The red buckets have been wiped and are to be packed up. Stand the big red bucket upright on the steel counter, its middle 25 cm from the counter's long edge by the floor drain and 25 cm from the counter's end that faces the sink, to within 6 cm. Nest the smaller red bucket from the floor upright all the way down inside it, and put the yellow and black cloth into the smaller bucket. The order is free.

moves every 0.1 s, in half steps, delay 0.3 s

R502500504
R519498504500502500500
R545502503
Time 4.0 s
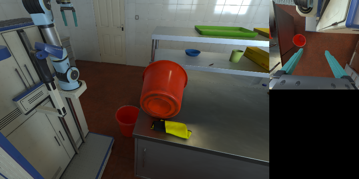C534 R371544532499600500403499522080e378504454

R572508501498504502500
R594514498496506502500
R612516494496508502500
R620518490498508502500
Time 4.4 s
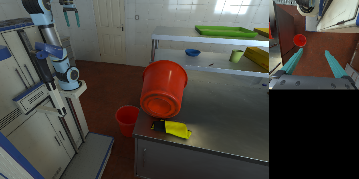C534 R378545532499600501403499524080e378504454

R621520483498506502500
R623522481498506500500
R622522477498508500500
R620524471498508500500
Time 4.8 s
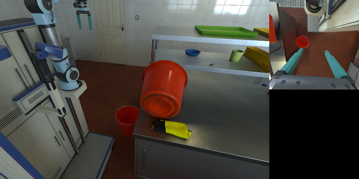C534 R403550530496600499404497529080e380503455

R617526466498506500500
R617526462498506502500
R616526458500506500500
R614528452500506500500
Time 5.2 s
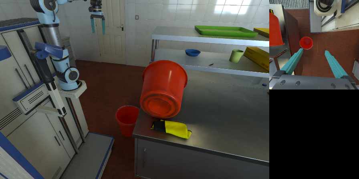C534 R429556524495600498406496534080e384503459

R609530446500506500500
R607534443500506500500
R600534435500506500500
R597534430500506500500
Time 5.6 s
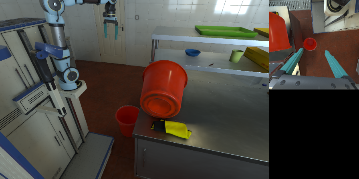C534 R454563513493600498408494539080e390504465

R591534424500506500500
R586538421500504500500
R582540415500504500500
R577540412502504498500
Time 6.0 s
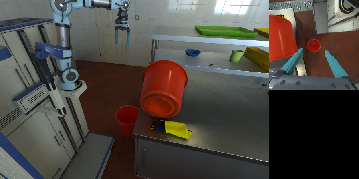C534 R476571498492600499410493543080e399505470

R571540408502504498500
R568542404
R565546405500504500500
R560546403
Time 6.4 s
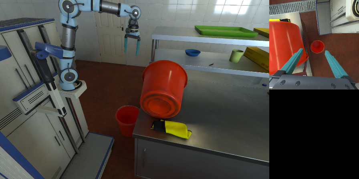C534 R493580478492600501411492545080e410508472

R556548404502502498500
R556550404502502498500
R554554402502504498500
R552556404
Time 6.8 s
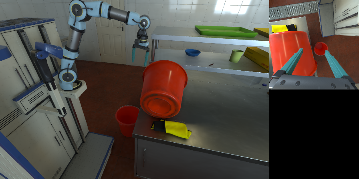C534 R507591456491600502412491547080e424512472

R551558406502502498500
R551564410502502496500
R551568412502502496500
R552572416502502496500
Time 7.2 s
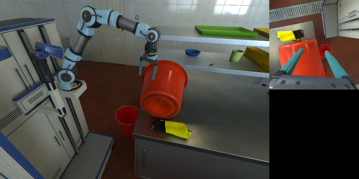C534 R519603434492600504413491549080e439520466

R555580426504502496500
R556586436503502494500
R558594444503502494500e560588421
R562598455503502492500e556594424
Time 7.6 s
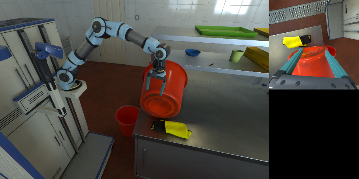C534 R530619414495600506414492550080e454532456

R561604470503502492500e550600424
R562604481505500491500e543606427
R562608496505500491500
R561610504503502490500
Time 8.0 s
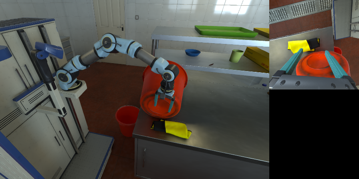C534 R543641402499600510414494551080e468549445

R556604514503502490500
R546596521503500492500
R535576527501500494500
R523554526
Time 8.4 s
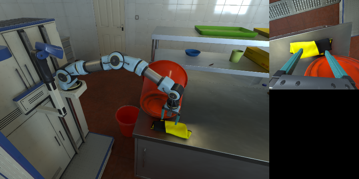C534 R556665399505599513414498552080e477571437

R512530519502500498500
R503512510
hold
hold
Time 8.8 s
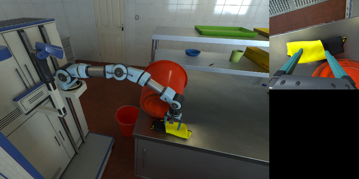C534 R563681404508599515414499552080e481587435

hold
hold
R496496504
R495494507
R497494508
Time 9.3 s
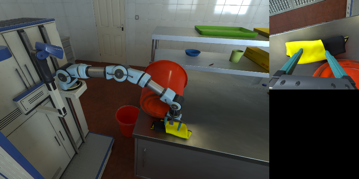C534 R564682404509598515414499552080e481589435

R499494506
hold
hold
hold
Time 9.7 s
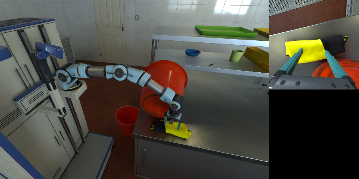C534 R563681405509598515414499552080e481588435

R498500504
R499504506
R499508508
R499508508
R499506508
R499506508
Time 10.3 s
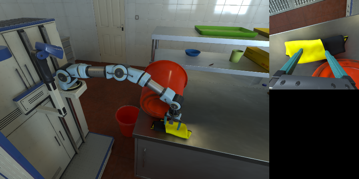C534 R563682405509598515414499552080e481588435

R497508508
R497508508
R499506508
R499508506
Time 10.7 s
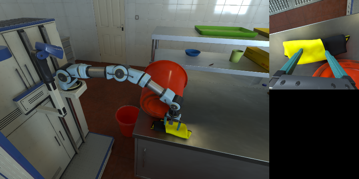C534 R564684406509598515414500552080e481590436

R498508504
R498508504
R498508504
R498508504
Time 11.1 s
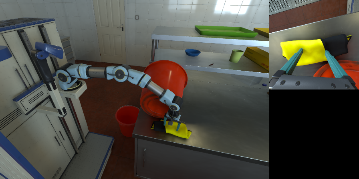C534 R564687407509598515414499552080e482591436

R498510504
R496512504
R496514502
R496494502500500500500
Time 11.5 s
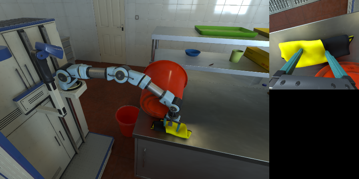C534 R564688407509598515414500552080e482592436

hold
R496500504
hold
hold
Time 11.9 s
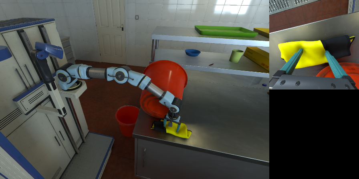C534 R564688407509598515414500552080e482592436

hold
R496500504500500502490
R496500504500500502490
R494500505500500500490
R494500503500500500490
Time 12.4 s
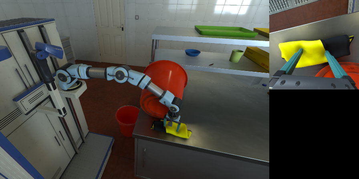C534 R564688407509598515414500552079e482592436

R496500502500500502490
R496500504500500502490
R496500504500500500490
R496500504500500500490
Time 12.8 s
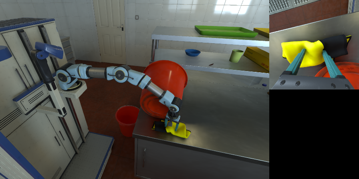C534 R564688407509598515414500552060e482592436

R496500504500500500490
R496500504500500500490
R496500504500500502490
R496500502500500502490
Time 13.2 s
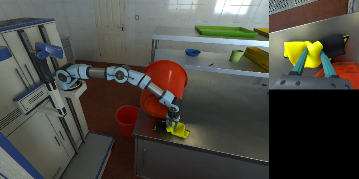C534 R564688407509598515414500552042e482592436

R496500502500500500490
R496500504500500500490
R496500504498500500490
R496502504498500502490
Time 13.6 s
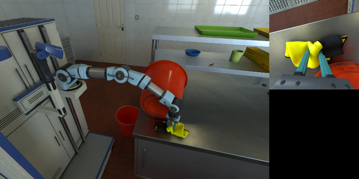C534 R564688407509598515414500552029e482592436

R496494504500500502490
R494482503500500500490
R492462501500500500490
R492438501500500500490
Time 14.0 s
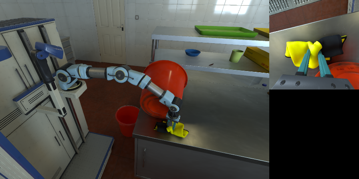C534 R564688407509599515415500552025e482592436

R490418501
R488402503
R488396501
R486392501
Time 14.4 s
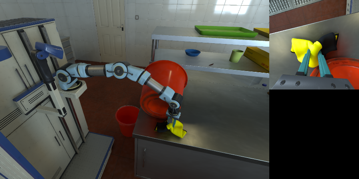C534 R563679407509598515415500552024e481585437

R486392501
R488398501
R490406501
R490420501
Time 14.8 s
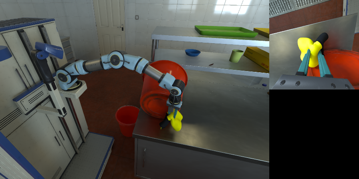C534 R560656406509598515414500552024e477570438

R492442501e489494473
R496470502
hold
hold
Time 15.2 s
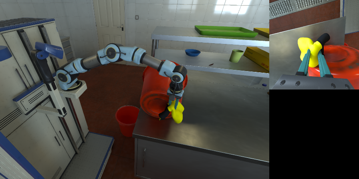C534 R558637406509598515414500552024e473560439

hold
hold
R498498502
R498500502
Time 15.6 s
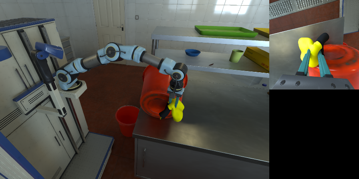C534 R558635406509598515414500552024e472559440

hold
hold
hold
hold
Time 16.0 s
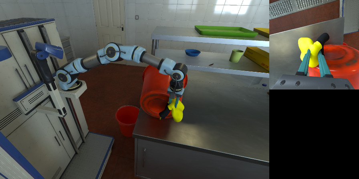C534 R558636406509598515414500552024e472559440

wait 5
R481478494
R460460484500502500500
R442442480
R428432483500502502500
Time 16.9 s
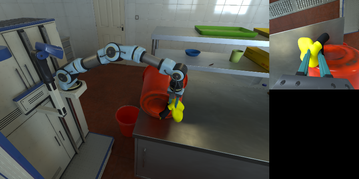C534 R558636406509598515414500552024e472559440

R420424486
R419428494502500504500
R416428507
R415430519500502502500
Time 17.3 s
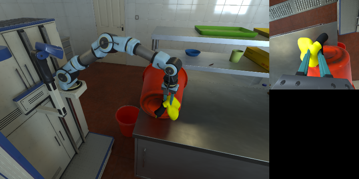C534 R546624401509598515415500553024e464545441

R415432533500502502500
R416438543502502502500
R421446554
R424450566
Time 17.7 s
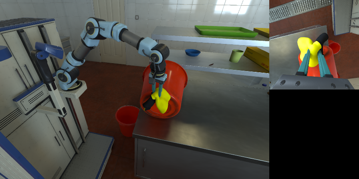C534 R528609401508598516415498553024e448528444

R429456576500502502500
R434464581498504500500
R439470587
R443476590498502500500
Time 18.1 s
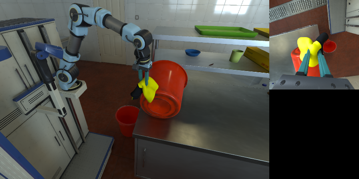C534 R510597412508598517416498554024e429514451

R448484596496504500500
R452490599494506501500
R458498601494506501500
R464506602494504501500
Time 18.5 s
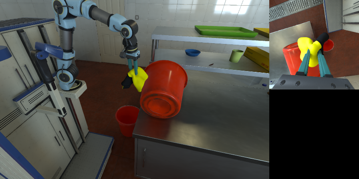C534 R496591430509598515417499555024e409506457

R473516603494504501500
R477524603494506501500
R482532600494506501500
R486538600494504501500
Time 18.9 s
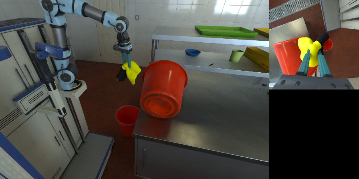C534 R486591452510599510418502558024e394504459

R492546597494504503500
R496550595494504503500
R500556593496504500500
R503560588496504500500
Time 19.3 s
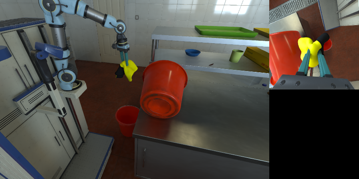C534 R481598474510599505420505560023e394504461

R505564586496504500500
R507566586496502500500
R508570582498502502500
R508572578498502502500
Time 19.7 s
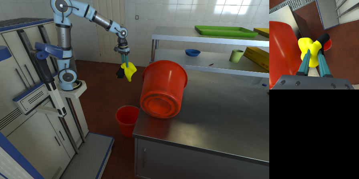C534 R480611494508600501421505561023e404506468

R507566568
R508556555
R505530532500502500500
R503508512
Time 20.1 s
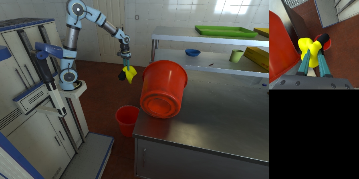C534 R480627511506600499422505562023e417511480

R502498502
hold
hold
hold
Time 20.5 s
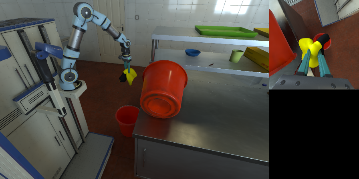C534 R481635519506600499422505562023e422515486

R504498502
R506498501
R506498503500504500500
hold
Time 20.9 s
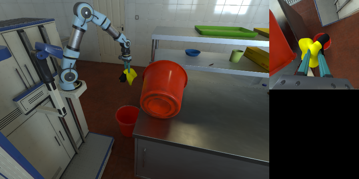C534 R481635518506600499422505562023e422515486

hold
hold
hold
R504524524
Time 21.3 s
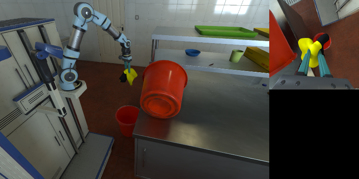C534 R482635518505600499422505563023e423515486

R507554546498502500500
R508574559
R511582563
R509590563500502500500
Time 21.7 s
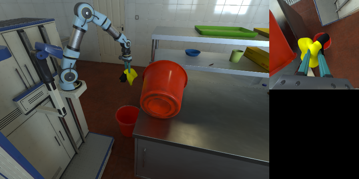C534 R482637520505600499422505563023e424516488

R508592559e534538535
R508592557502502500500e534542533
R508594554e533544527
R507598550502502500500e533548525
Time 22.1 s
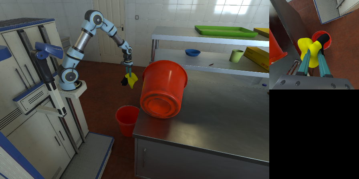C534 R483655533505600498423505563023e434527501

R505600548e533550523
R502600542502502500500e532552521
R502602538504502498500e530554519
R502604536504502498500e528556515
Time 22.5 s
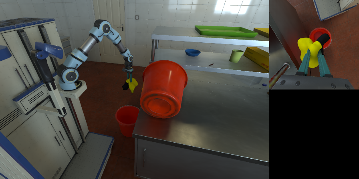C534 R484677544504600499423504564023e442543515

R499606532504502498500e528560513
R499604528504502498500e523560512
R497606524504502498500e523564510
R496606523504502498500e523566506
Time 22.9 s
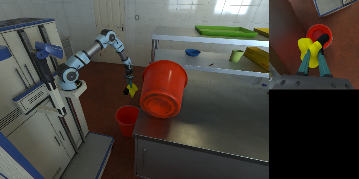C534 R484700552504600501423503564023e448562525

R496606521506504497500e521570504
R496608519
R495610515504502498500
R495608513506502495500
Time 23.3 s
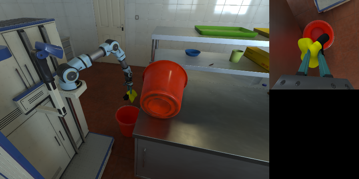C534 R483724557505600503424502564023e451582531

R493610513
R493610511504502498500
R495608509506502497500
R495606507
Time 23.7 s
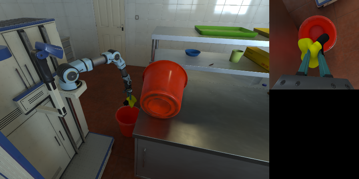C534 R481748560507600506424501565023e452604534

R496598504504502498500
R498580504
R500556504
R502530504
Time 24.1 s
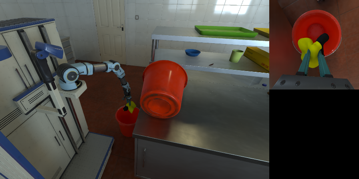C534 R479772561508599509425500566023e449628533

hold
hold
hold
hold
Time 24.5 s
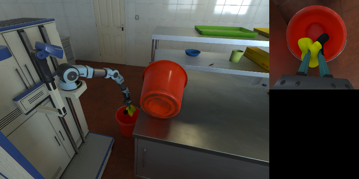C534 R479785562509599510425500566023e446643529

hold
R502504504
hold
R502504504
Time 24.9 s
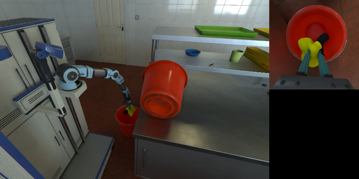C534 R479785562509599510425500566023e446642529

hold
hold
hold
hold
